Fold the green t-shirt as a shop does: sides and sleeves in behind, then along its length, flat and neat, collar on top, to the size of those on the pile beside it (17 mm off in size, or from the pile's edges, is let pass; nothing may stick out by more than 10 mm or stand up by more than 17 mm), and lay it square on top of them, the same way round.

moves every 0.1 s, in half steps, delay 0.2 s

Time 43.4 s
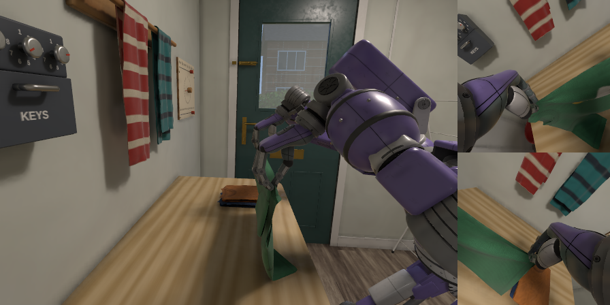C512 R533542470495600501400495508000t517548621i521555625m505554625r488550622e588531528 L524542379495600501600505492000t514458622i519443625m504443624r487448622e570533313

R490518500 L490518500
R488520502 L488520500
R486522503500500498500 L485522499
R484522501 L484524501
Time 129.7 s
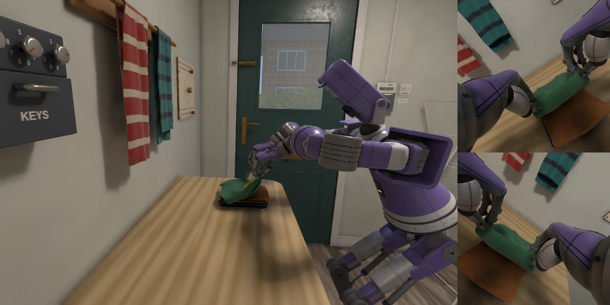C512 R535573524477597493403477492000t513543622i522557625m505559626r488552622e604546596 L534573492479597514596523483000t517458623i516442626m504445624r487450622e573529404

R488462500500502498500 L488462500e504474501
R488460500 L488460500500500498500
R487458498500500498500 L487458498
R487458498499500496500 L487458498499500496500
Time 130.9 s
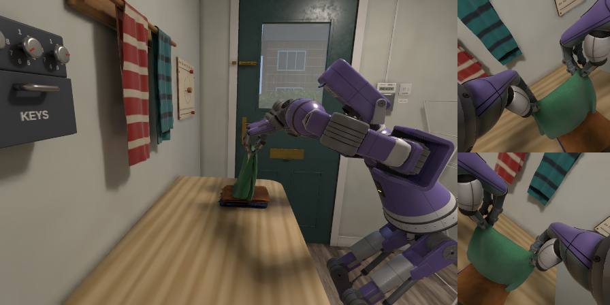C512 R528548523482598494402482494000t513543622i522556625m505559626r488552622e596534589 L527548490485598514596518481000t517458623i516442626m504445624r487450622e575518405

R498474492 L497476493500500498500e504490499
R500478492 L498478492e504490499
R500480490 L500480490500502500500e507492493
R500482488 L500482488
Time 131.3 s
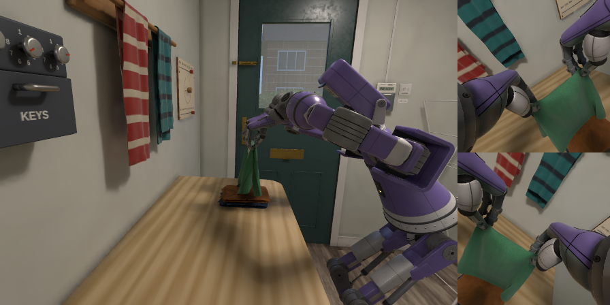C512 R528542521483598494402483495000t513543622i522556625m505559626r488552622e594530587 L526542489486598514597517480000t517458623i516442626m504445624r487450622e576514405

R501484484 L499486484
R501486484 L499486484
R501488484 L501488484
R501490484 L501488484
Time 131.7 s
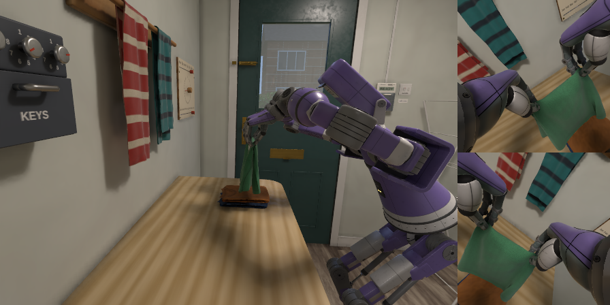C512 R528538519483598494402483495000t513543622i522556625m505559626r488552622e592527584 L526539486485598514596517480000t517458623i516442626m504445624r487450622e578513404

R501490485 L501490485
R502492487 L502492487
R502494487 L502494489
R502494489 L502494489
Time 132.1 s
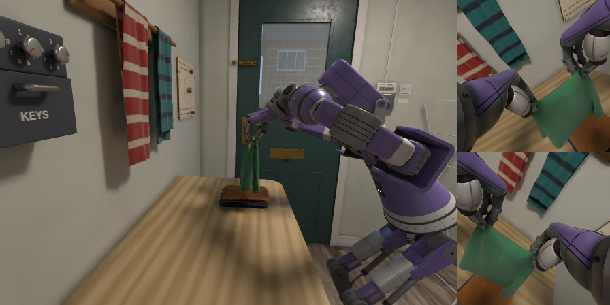C512 R528536515483598494402483495000t513543622i522556625m505559626r488552622e590526582 L526536483485598514596517480000t517458623i516442626m504445624r487450622e579513401

R500494492 L500494490
R501496494 L501496494
R501498496 L501498496
hold
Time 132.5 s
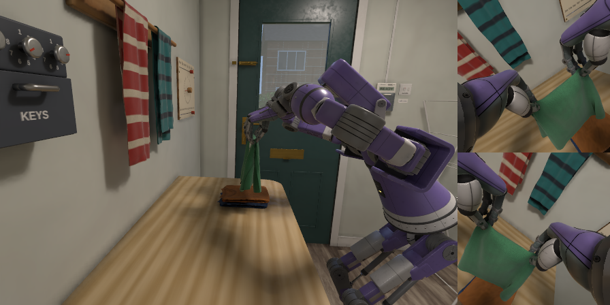C512 R528535513483598494402483495000t513543622i522556625m505559626r488552622e589525580 L526535481485598514596517480000t517458623i516442626m504445624r487450622e580513399

hold
hold
hold
hold
R500500500500502500500
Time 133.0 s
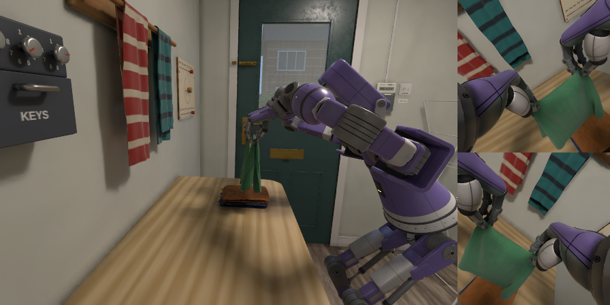C512 R528535513483598494402483495000t513543622i522556625m505559626r488552622e589525580 L526535480485598514596517480000t517458623i516442626m504445624r487450622e580513399

hold
B499501500
B497505500
B493510500
B489516500
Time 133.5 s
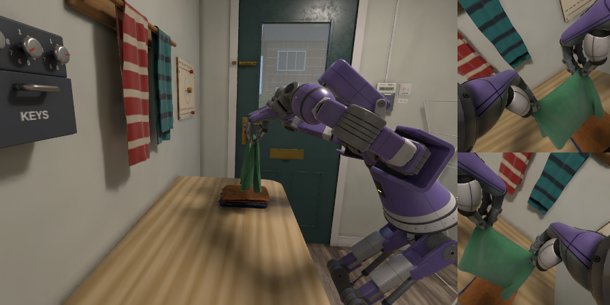C512 R528535513483598494402483496000t513543622i522556625m505559626r488552622e589524579 L526535480485598514596517480000t517458623i516442626m504445624r487450622e580513399

B486521500
B483525500
B480529500
B478532500
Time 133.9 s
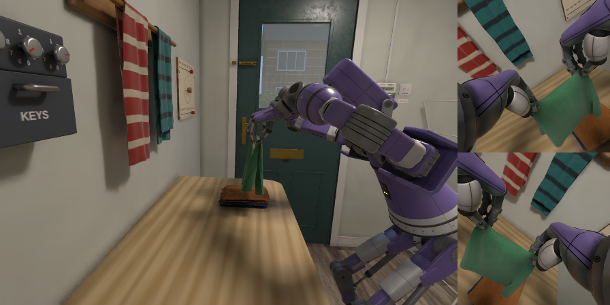C512 R532535507483598494402483495000t513543622i522556625m505559626r488552622e593525573 L530535474485598514596517480000t517458623i516442626m504445624r487450622e584513393

B476534500
B475536500
B475538500
B474538500
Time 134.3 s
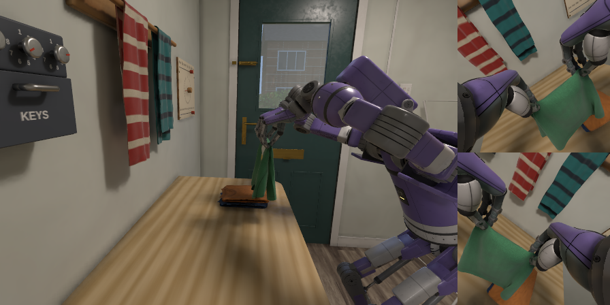C512 R540535493483598494402483495000t513543622i522556625m505559626r488552622e601525559 L538535460485598514596517480000t517458623i516442626m504445624r487450622e592513379

R500500498 B474537500
B475536499
B478533499
B480530500
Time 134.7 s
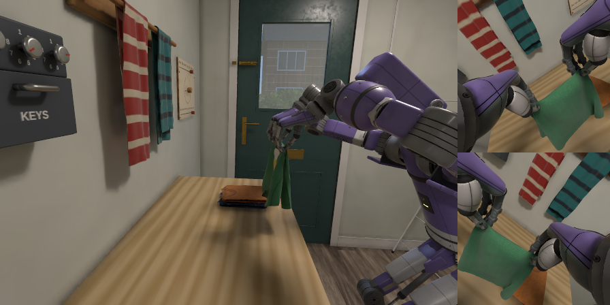C512 R550535476483598494402483495000t513543622i522556625m505559626r488552622e611525543 L548535443485598514596517480000t517458623i516442626m504445624r487450622e602513362

B482526500
L498500502 B484523500
B487519500
B491513500
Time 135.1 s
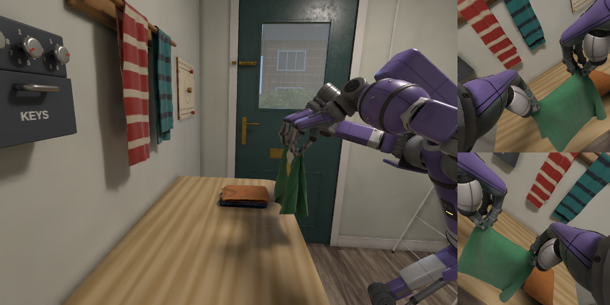C512 R558535463483598494402483496000t513543622i522556625m505559626r488552622e619524529 L556535430485598514596517480000t517458623i516442626m504445624r487450622e610513349

B495507500
hold
hold
hold
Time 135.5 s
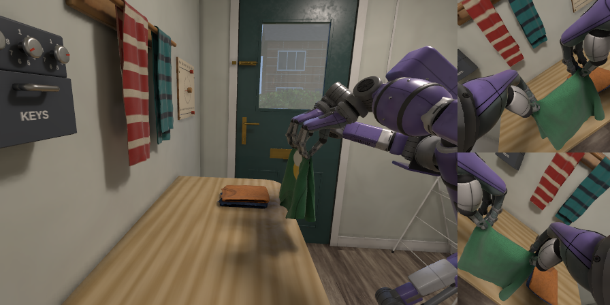C512 R562535456483598494402483496000t513543622i522556625m505559626r488552622e622524523 L560535424485598514596517480000t517458623i516442626m504445624r487450622e613513343

hold
hold
hold
hold
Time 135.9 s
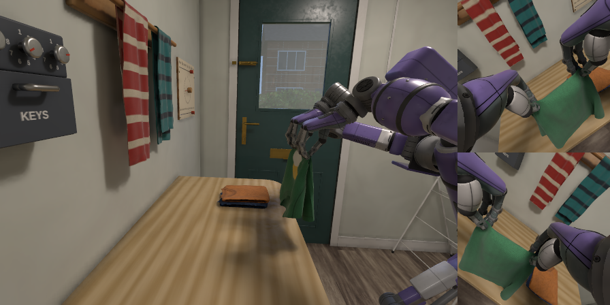C512 R561535457483598494402483496000t513543622i522556625m505559626r488552622e622524523 L559535424485598514596517480000t517458623i516442626m504445624r487450622e613513343

hold
hold
hold
hold
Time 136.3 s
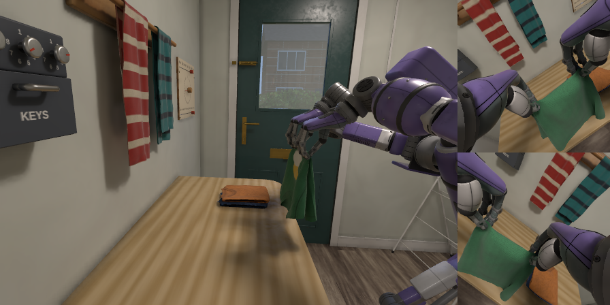C512 R562535457483598494402483496000t513543622i522556625m505559626r488552622e622524523 L559535424485598514596517480000t517458623i516442626m504445624r487450622e613513343

hold
hold
hold
hold
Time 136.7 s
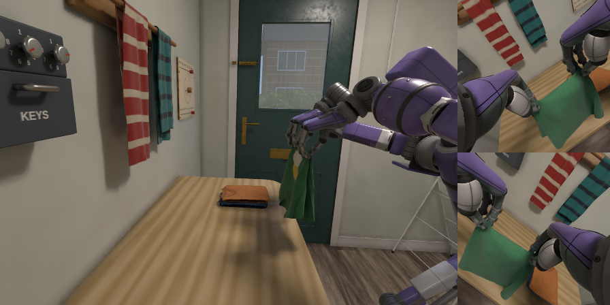C512 R562535457483598494402483496000t513543622i522556625m505559626r488552622e622524523 L559535424485598514596517480000t517458623i516442626m504445624r487450622e613513343

hold
hold
hold
hold
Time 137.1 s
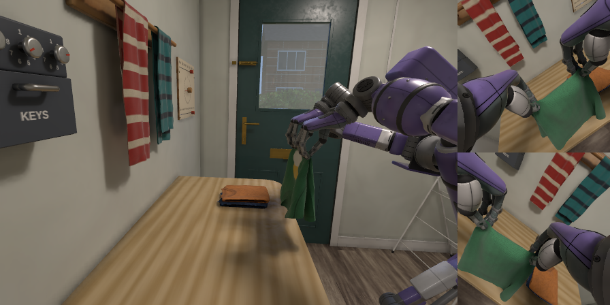C512 R562535457483598494402483496000t513543622i522556625m505559626r488552622e622524523 L559535424485598514596517480000t517458623i516442626m504445624r487450622e613513343

hold
hold
R504500499 L504500499
R508500498 L508500498
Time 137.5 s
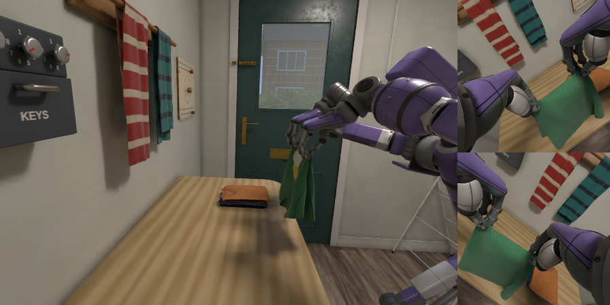C512 R562535457483598494402483496000t513543622i522556625m505559626r488552622e622524523 L559535424485598514596517480000t517458623i516442626m504445624r487450622e613513343

R512500498 L512500498
R514500497 L512500498
R514500497 L514500497500500498500
R514500497 L514500497
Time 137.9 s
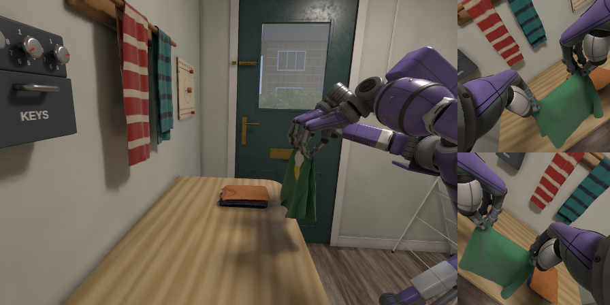C512 R563535456483598494402483496000t513543622i522556625m505559626r488552622e623524523 L561535424485598514596517479000t517458623i516442626m504445624r487450622e614513342

R514500497500498498500 L514500497
R514502497 L514502497
R516502497 L516502497
R516502499 L516502497
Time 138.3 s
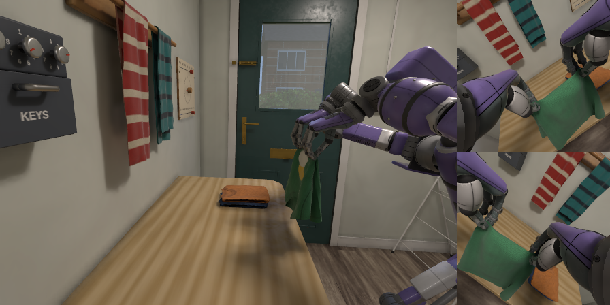C512 R566535456484598494402483495000t513543622i522556625m505559626r488552622e623524524 L564535423486598514596517479000t517458623i516442626m504445624r487450622e614513341

R516502499 L516502497500502498500
R518504497500502498500 L518504497
R518504497 L518504497500500498500
R518504497 L518504497
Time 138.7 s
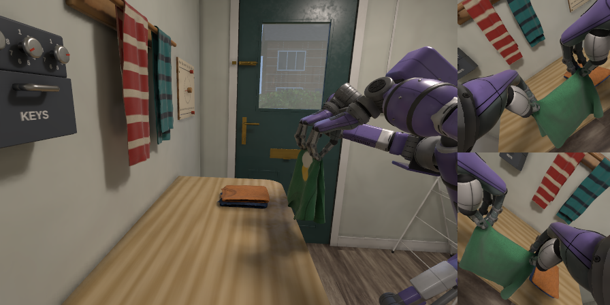C512 R570536455484598494402483495000t513543622i522556625m505559626r488552622e624525525 L568536423487598514596516479000t517458623i516442626m504445624r487450622e615513340

R518504497502500498500 L518504499500500498500
R520506496 L518506499
R518506497 L518506497
R518508497500500498500 L517508495500500498500
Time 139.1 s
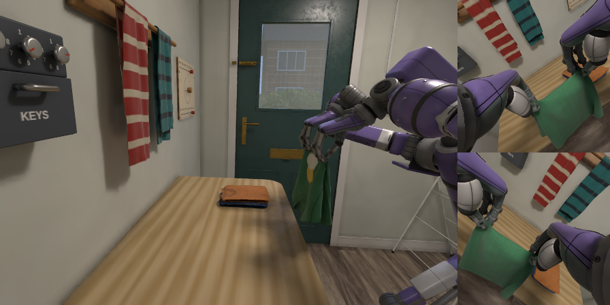C512 R574537454485599494401485496000t513543622i522556625m505559626r488552622e624525525 L571537422488598514597515479000t517458623i516442626m504445624r487450622e616513338

R516508497 L518508497
R516508497 L516508497500500498500
R516508497500500498500 L516510499
R516510497 L514510499500500498500e505496495
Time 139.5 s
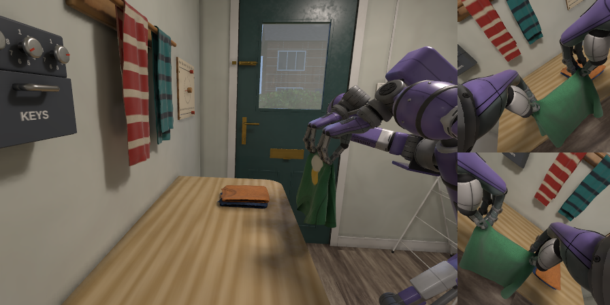C512 R577538454486599494401485496000t513543622i522556625m505559626r488552622e624525526 L575538421488598513597514479000t517458623i516442626m504445624r487450622e617513337

R514512497502500498500 L514512497
R512512498502500498500 L512512498500500498500
R510512498 L510512498
R510514500500500498500 L508514498499500496500
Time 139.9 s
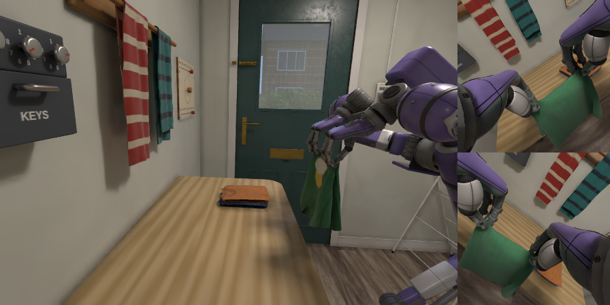C512 R580541453487599494401487496000t513543622i522556625m505559626r488552622e624525526 L578541421489599513597513479000t517458623i516442626m504445624r487450622e618513336

R508518500499500496500 L508518498
R506524501e505504507 L508522500
R506528499 L506528501500500498500
R506532499500500498500 L506532501
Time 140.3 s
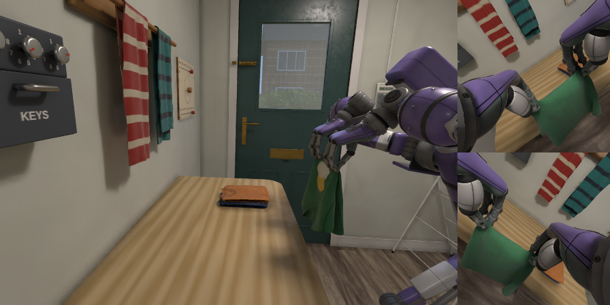C512 R582544453489599494401489496000t513542622i522556625m505559626r488552622e625527527 L580544420491599513597511479000t517458623i516442626m504445624r487450622e618515335

R504534499501500496500 L504536499499500496500
R502534500 L502536500
R502530500500500498500 L502530500500500498500
R500526500500500498500 L502526500500500498500
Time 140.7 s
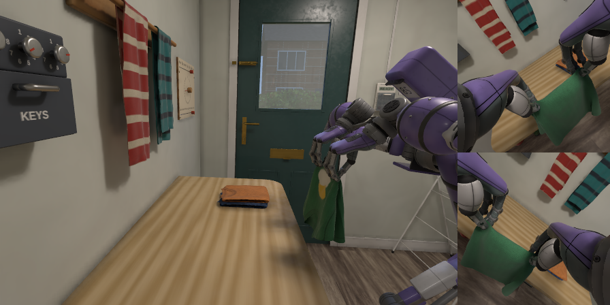C512 R583551453491599495401490496000t513542622i522556625m505559626r488552622e625529528 L581551421493599512597510479000t517458623i516442626m504445624r487450622e617517334

R494522501500500498500 L496522501
R488520500500500498500 L488520500500500498500
R482518501 L480516502e496504503
R478516502500500498500 L478514502500502498500e497502505
